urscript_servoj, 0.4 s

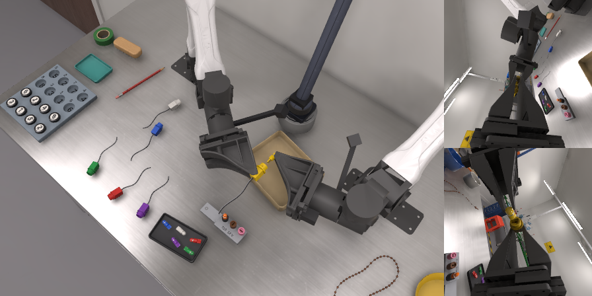R joints 52 1 147 -63 91 101, 302 80 1027, 62 78 10, 9 -19 98, 15. L joints 7 -31 153 -22 19 88, 247 100 1034, 20 -98 -6, -14 3 -99, 8. Camera 612 280 1739, -37 -34 -86, -66 75 -1
servoj([0.9142, 0.0130, 2.5605, -1.1013, 1.5890, 1.7614]) # right
rq_move(204) # right
servoj([0.1237, -0.5394, 2.6739, -0.3851, 0.3332, 1.5375]) # left
rq_move(226) # left

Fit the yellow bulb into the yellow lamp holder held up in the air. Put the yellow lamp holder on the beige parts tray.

rq_move(220) # right
servoj([0.1196, -0.5274, 2.6639, -0.3815, 0.3346, 1.5262]) # left
rq_move(237) # left
